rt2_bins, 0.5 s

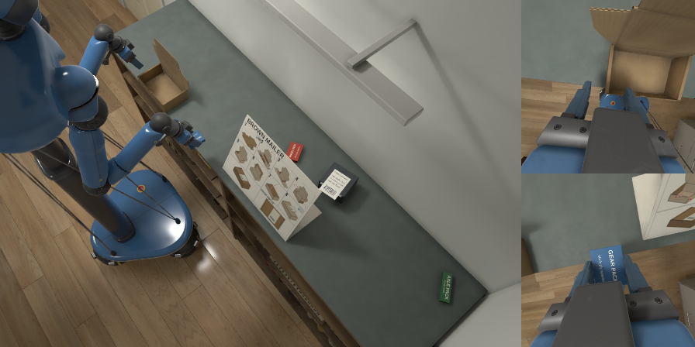R 365 -214 146, 44 0 -90, 0 -100 0, 55. L 375 292 147, 34 0 -94, -1 -100 0, 60. Base. Camera 84 -1101 1574, 25 37 -89, 80 -59 -2

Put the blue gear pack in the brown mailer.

0 128 128 128 128 128 128 114 128 128 128 128 128 128 92 122 193 127
